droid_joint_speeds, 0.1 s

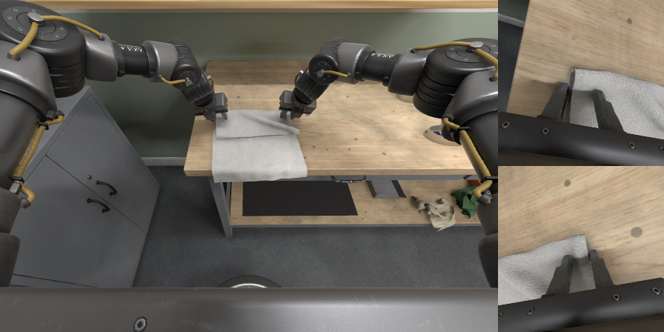R joints 93 18 -107 71 -53 -7 -34, 717 -142 172, 42 15 -89, -1 -99 -17, 29. L joints 100 12 -124 75 -43 -2 -21, 707 114 173, 43 -15 -89, -1 -99 17, 42. Torso joints 735. Base. Head 0 54. Camera 122 1 674, 58 0 -81, 0 -100 0

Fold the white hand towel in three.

[-0.01, -0.03, 0.01, -0.01, -0.01, -0.02, 0.02, 0.79, -0.01, -0.05, 0.01, -0.05, -0.01, 0.01, 0.01, 0.67, 0.000, 0.000, 0.000, 0.00, 0.00, 0.00]
